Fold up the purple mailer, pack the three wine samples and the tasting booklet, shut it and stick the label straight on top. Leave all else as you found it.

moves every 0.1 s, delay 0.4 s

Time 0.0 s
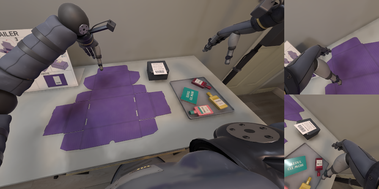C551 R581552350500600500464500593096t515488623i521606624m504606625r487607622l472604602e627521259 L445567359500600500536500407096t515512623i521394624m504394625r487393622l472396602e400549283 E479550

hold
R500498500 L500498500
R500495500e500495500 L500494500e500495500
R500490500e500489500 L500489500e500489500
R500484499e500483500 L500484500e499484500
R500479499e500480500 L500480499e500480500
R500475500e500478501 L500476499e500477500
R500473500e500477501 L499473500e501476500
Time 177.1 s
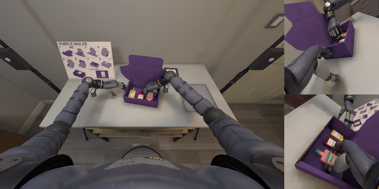C555 R514649353497599490402499519045t515516624i521576625m504576625r487576622l473573609e584605291 L456646358538592504413537469077t515499624i521407625m504407625r488406621l472405607e404611275 E500554

R500504499i500501500m499505500l500504500
hold
hold
Rm500501501
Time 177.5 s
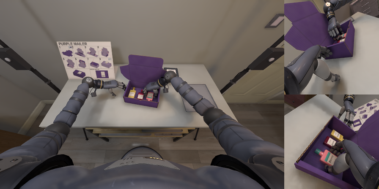C555 R514649352497599490402498519052t516513624i521581626m505579625r487580622l473580609e584605291 L456646358538592504413537469077t515499624i521407625m504407625r488406621l472405607e404611275 E500554

hold
R501503499
R501488499
R501468499m500499500
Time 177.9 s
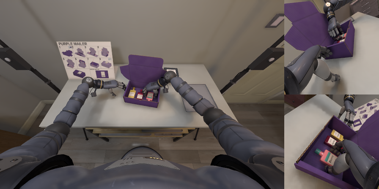C555 R514650352497599490402499519056t515512624i521582626m504583625r487581622l473584609e584605291 L456646358538592504413537469077t515499625i521407625m504407625r488406621l472405607e404611275 E500554

R499452495m500498500
R499450487t500498500i500502500m500500499r500503500l500502500
R513462484500502500500t500490500i500511500m500509500r500511500l500506500
R530479485500505500500t500481500i500519500m500518500r500519500l500512497
R545492487500507500500t500481499i500515500m500519500l500513495
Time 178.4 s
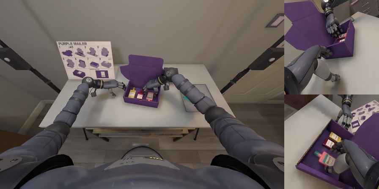C555 R514641352498599490402500519056t515512624i521582626m504583626r487581622l473584609e585603291 L456646358538592504413537469077t515499624i521407625m504407625r488406621l472405607e404611274 E500554

R553498489500508500500r500510500l500509496
R555501490500509500500i500504499r500506500
R554502492501509500500l499507497
R552503496501508500500
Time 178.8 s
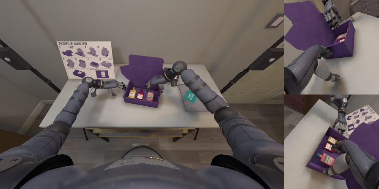C555 R522627345498600491403500524083t515498625i521597626m504596626r487596622l473593608e594600290 L456646358538592504413537469077t515499624i521407625m504407625r488406621l472405607e404611274 E500554

R550505499500508500500
R547506503500508500500i500501500
R546507505500507500500
R544507509501507500500
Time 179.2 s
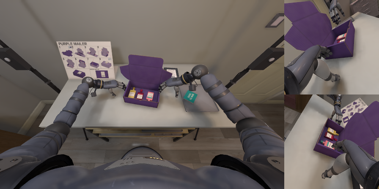C555 R546627342496600492407499536096t515490624i521602625m504604625r487604622l473601604e610597276 L456646358538592504413537469077t515499624i521407625m504407625r488406621l472405607e404611274 E500554

R542508511501507499500
R541508513500507499500
R542509513500506500500
R542509513501506500500
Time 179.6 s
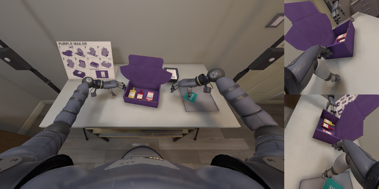C555 R566630344495600493412498547096t515490624i521604625m504604625r487605622l473601604e619593267 L456646358538592504413537469077t515499624i521407625m504407625r488406621l472405607e404611274 E500554

R541509512501507499500
R529506508500505499500
R512502504
hold
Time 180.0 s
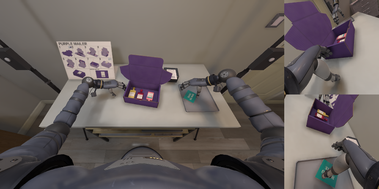C555 R584634349494600495417498555096t515490624i521604625m504604625r487605622l473602604e622591264 L456646358538592504413537469077t515499624i521407625m504407625r488406621l472405607e404611274 E500554

hold
hold
hold
R499515499500501500500
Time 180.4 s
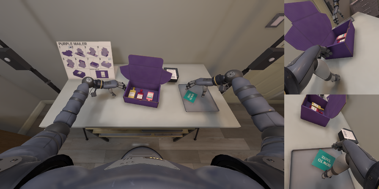C555 R594636352494600495420498560096t515490624i521604625m504604625r487605622l473602604e622590264 L456646358538592504413537469077t515499624i521407625m504407625r488406621l472405607e404611274 E500554

R498530498e496507496
R498530498500501500500
R499521500
R499517500
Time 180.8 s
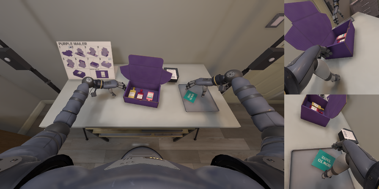C555 R594636352495600495420498560096t515490624i521604625m504604625r487605622l473602604e622590264 L456646358538592504413537469077t515499624i521407625m504407625r488406621l472405607e404611274 E500554

R500514500
R500508500
hold
hold
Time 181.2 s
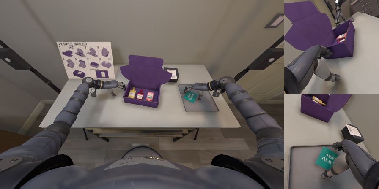C555 R593648352494600495421498561096t515490624i521604625m504604625r487605622l473602604e620594264 L456646358538592504413537469077t515499625i521407625m504407625r488406621l472405607e404611274 E500554

Rt500507501i500494501m500496500r500497500l500496502
Rt500508501i500493501m500495500r500496500
Rm500495500r500496500l500496502
Rt500505500i500497499m500495500r500496500l500495502
Rt500504500i500497499m500495500r500496500l499495502
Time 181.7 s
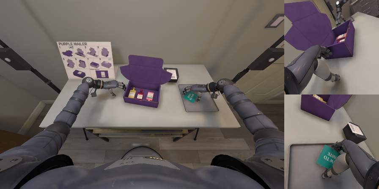C555 R593651352494600495421498561096t515490624i521604625m504604625r487604622l473602604e619595264 L456646358538592504413537469077t515499624i521407625m504407625r488406621l472405607e404611274 E500554

Rt500504500i500496500m500495500r500496500l499495502
Rt500505500i500494500m500495500r500496500l499494501
Ri500494500m500495500r500496500l500496500
Rt500499500i499500500m500495500r500496500l500498500
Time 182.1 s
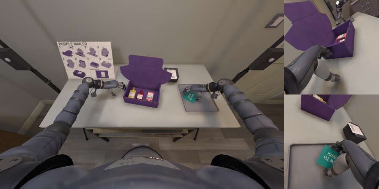C555 R593651352494600495421498561082t515500625i521595625m504598625r487599622l473593608e619595264 L456646358538592504413537469077t515499624i521407625m504407625r488406621l472405607e404611274 E500554

Ri500501500m500499500r500496500l499502499
Rt500506500i500496500r500493500l499506498
hold
Rm500499500r500499500
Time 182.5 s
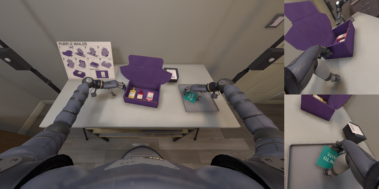C555 R593651352494600495421498561076t515501624i521592625m504593625r487594622l473583611e619595264 L456646358538592504413537469077t515499624i521407625m504407625r488406621l472405607e404611274 E500554

hold
hold
hold
Ri500497501
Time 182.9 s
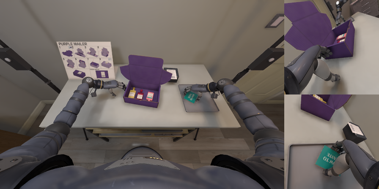C555 R593651352495600495421498561076t515501624i521591625m504592625r487591622l473585610e619595264 L456646358538592504413537469077t515499624i521407625m504407625r488406621l472405607e404611274 E500554

hold
hold
hold
hold
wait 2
